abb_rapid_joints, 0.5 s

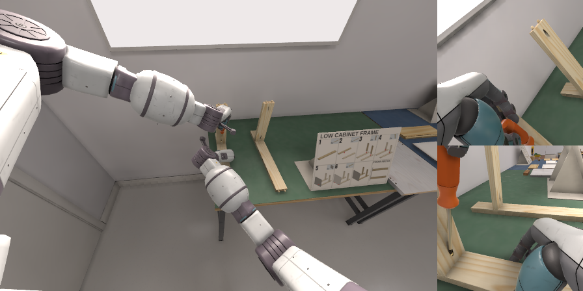R joints 33 0 -39 84 -33 -94 125, 723 -4 820, 53 9 -84, 15 -99 -1, 34, tips 22 20 153, 22 94 155, 9 56 79. L joints 112 26 -128 104 -159 51 -83, 771 8 1026, 37 6 -93, -88 34 -33, 11, tips 24 -43 152, 34 -78 155, 8 -70 153. Torso joints 556. Base. Head 2 46. Camera 125 4 1538, 70 2 -72, 4 -100 0
T_ROB_R: MoveAbsJ [32.5,-0.5,-38.7,83.9,-33.2,-94.4,125.1], vmax, fine, tool0;
T_ROB_R: g_MoveTo 34.1;
T_ROB_R: Set_thumb [22.2,20.3,153.2];
T_ROB_R: Set_index [22.3,94.1,154.7];
T_ROB_R: Set_middle [8.7,55.5,78.9];
T_ROB_L: MoveAbsJ [111.8,26.0,-127.7,103.9,-158.8,51.2,-83.0], vmax, fine, tool0;
T_ROB_L: g_MoveTo 10.9;
T_ROB_L: Set_thumb [24.1,-42.6,152.0];
T_ROB_L: Set_index [34.4,-78.1,154.9];
T_ROB_L: Set_middle [8.5,-69.9,153.0];
Set_torso [556.2];
Set_base [0.0,0.0,0.0];
Set_head [2.1,45.9];

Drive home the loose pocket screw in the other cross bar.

T_ROB_R: MoveAbsJ [32.4,-0.3,-38.6,84.2,-33.1,-94.3,124.9], vmax, fine, tool0;
T_ROB_R: g_MoveTo 18.9;
T_ROB_R: Set_thumb [23.5,49.5,147.2];
T_ROB_R: Set_index [25.9,65.0,148.3];
T_ROB_R: Set_middle [8.7,55.6,78.9];
T_ROB_L: MoveAbsJ [107.7,23.9,-122.8,103.7,-154.9,67.9,-72.0], vmax, fine, tool0;
T_ROB_L: g_MoveTo 0.0;
T_ROB_L: Set_thumb [21.0,-66.1,143.0];
T_ROB_L: Set_index [30.6,-58.2,147.9];
T_ROB_L: Set_middle [8.5,-62.3,149.7];
Set_base [0.0,-0.1,0.0];
